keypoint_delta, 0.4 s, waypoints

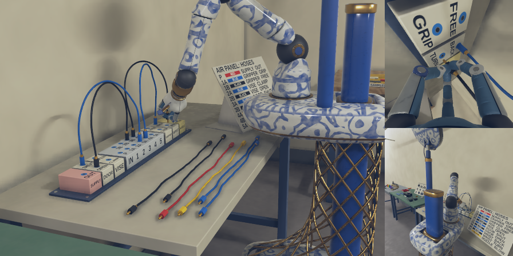R -108 434 1704, -31 70 65, -31 -72 63, 2, tips 0 -4 141, 11 2 144, -11 2 144. Base. Camera 530, -1 27 96, 100 3 0

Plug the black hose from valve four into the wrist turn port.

R495510502502503497498493505t500510493i476491483m524490483 B500500500
